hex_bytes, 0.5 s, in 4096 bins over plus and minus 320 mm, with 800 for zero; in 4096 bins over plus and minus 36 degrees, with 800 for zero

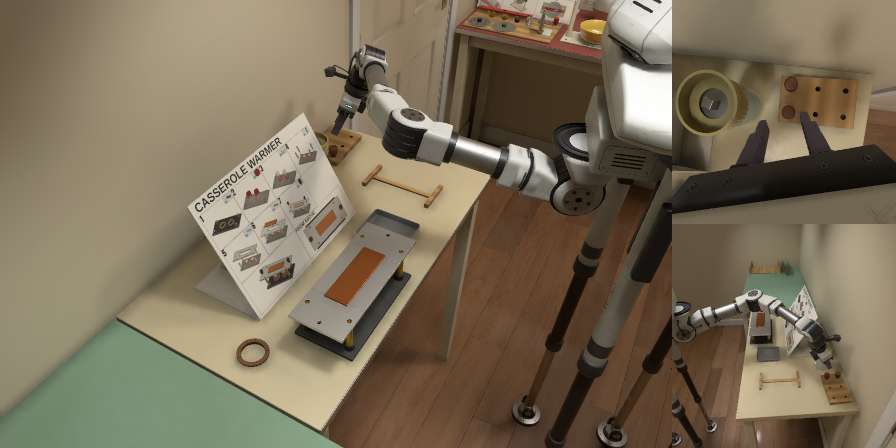R -8 886 1425, -39 92 8, 19 0 98, 44. Base. Camera 1011, -1 66 75, 100 1 0

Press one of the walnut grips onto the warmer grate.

7E381990381080C8019A3800800800
